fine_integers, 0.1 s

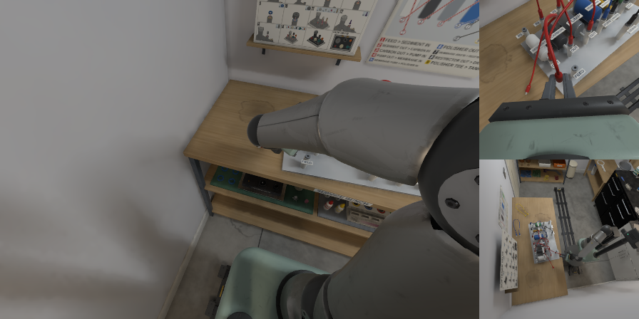R 448 140 960, 62 -35 -70, -51 -86 -2, 14. Base. Camera 2 173 1422, 56 19 -80, 32 -95 0
44842,13994,95975,26369,-7344,11135,1367,0,0,0

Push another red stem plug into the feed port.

45919,10068,95126,25940,-7206,11809,0,-6,18,0
